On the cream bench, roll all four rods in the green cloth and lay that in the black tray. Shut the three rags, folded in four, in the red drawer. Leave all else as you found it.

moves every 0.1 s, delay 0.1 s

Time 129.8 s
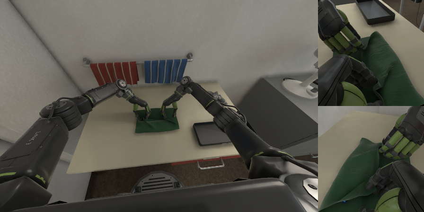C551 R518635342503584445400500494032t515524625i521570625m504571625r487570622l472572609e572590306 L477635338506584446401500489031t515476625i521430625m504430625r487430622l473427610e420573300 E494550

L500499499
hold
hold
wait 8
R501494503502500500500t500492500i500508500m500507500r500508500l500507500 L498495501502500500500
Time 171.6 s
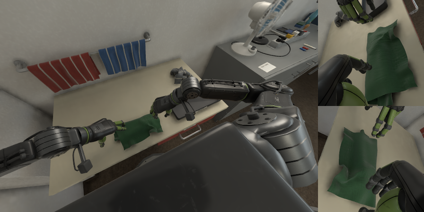C558 R505620313499600506400500490037t515521625i521574626m504572626r488569622l472572609e604575311 L450620286494600506430500429096t515512623i524396625m506394625r490461568l478461560e373557226 E474557

Rt501474497i502523497m502528499r502479454l506470458 Lr500499499
Rr501492464l503485459
Rr501499481l500498477
Rl500501491
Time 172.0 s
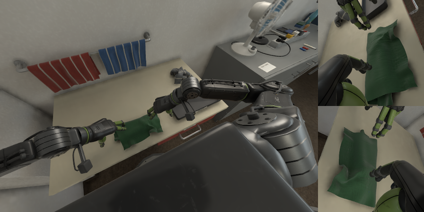C558 R505620313499600506400500490096t515490624i524603625m506604626r490540574l479538570e604575311 L450620286494600506430500429096t515512623i524396625m506394625r490460567l478461559e373557226 E474557

Rt500503501i500499500m500499499r500500497l500500496 Lt500498501i500502501m500503500
R500499501500502500500t500507502m500499500 L499499500500498500500t500496501m500502500r500500499
R500499502499504500500t500503501 L498499502500496499500t500499500i500501500m500501500
R499500504498507500500t500504501m500499500 L497499504499493498500t500498501i500501500m500502500
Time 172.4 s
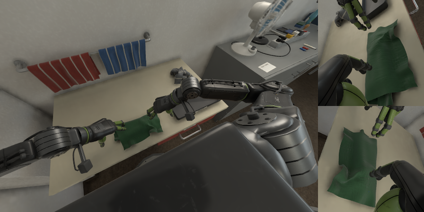C558 R505620313499600505400500492096t515491624i523600626m506605625r490540566l479539560e604575311 L449620287493600506431500428096t515510624i523397625m506395625r490460566l478461559e373557226 E474557

R499500506497510500500t500506501i500502499m500497500r500500498l500501498 L495499505498490497500
R498499506497512500500t500510502i500501500m500495500r500500497l501500497 L494500506498488496500
R497499507497514500500t500497499i500504499m501498500r500500501l500500501 L493500508498486496500m500501500e500500500
R497500507497516501500r500500501l500500502 L494500508498485496500
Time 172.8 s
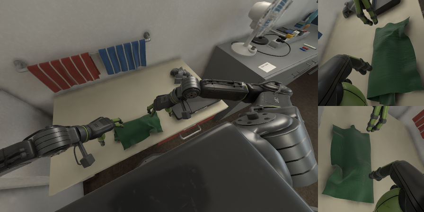C558 R505620316500600502400500505087t515498625i523597627m506602625r490540565l479539558e604576310 L448620289497600503441501419096t515509624i523398625m506397625r490460566l478461559e373558225 E474557

R498500507497516501500r500500502l500500502 L494500507498485497500
R498500505497515501500m500501500 L495500505498485497500
R497500504497515501500 L496500504499484497500
R497501504498516501500 L497500503500484497500
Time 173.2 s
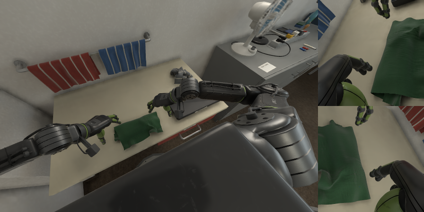C558 R503621319499600497404500529095t515492624i523602626m507602625r490540566l479539560e603578310 L445621292502600499461500408096t515508624i523398625m506397625r490460566l478461559e373560225 E474557

R498501503498516501500 L498501502500485497500
R498501502498515501500 L499501501499484497500
R498501501498515501500 L500502500499484498500
R498503500499516501500 L501503500500484498500
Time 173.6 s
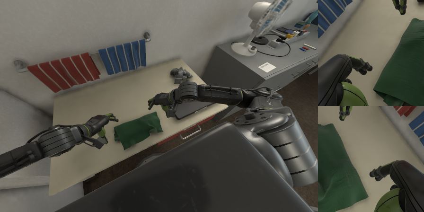C558 R502622320496600494414500551095t515492624i523602626m507602625r490540566l479539560e601582309 L444621294507600499485500401096t515508624i523398625m506397625r490460566l478461559e374564226 E474557

R497504500499516501500 L503504501500485498500
R496505498499516501500 L503505501500485498500
R495506498499516501500 L504506502500484498500
R495508497498515501500 L504508502500484498500e508514514
